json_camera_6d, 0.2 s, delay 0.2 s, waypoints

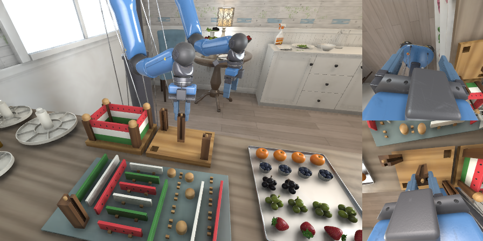R 2 -15 661, -3 92 40, -99 -8 10, 29. L 243 -145 860, 1 82 57, -55 48 -68, 94. Base. Camera 539, -1 -82 -57
{"right": {"position": [0.002, -0.015, 0.661], "rotation": [-0.128, 0.391, -0.912, -0.991, -0.080, 0.104], "gripper": 0.029}, "left": {"position": [0.243, -0.145, 0.860], "rotation": [0.834, 0.310, -0.457, -0.552, 0.480, -0.681], "gripper": 0.094}, "base": [0.000, 0.000, 0.000]}

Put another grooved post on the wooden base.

{"right": {"position": [0.049, -0.026, 0.685], "rotation": [-0.181, 0.389, -0.904, -0.983, -0.100, 0.153], "gripper": 0.000}, "left": {"position": [0.243, -0.145, 0.861], "rotation": [0.834, 0.310, -0.457, -0.552, 0.480, -0.682], "gripper": 0.094}, "base": [0.000, 0.000, 0.000]}
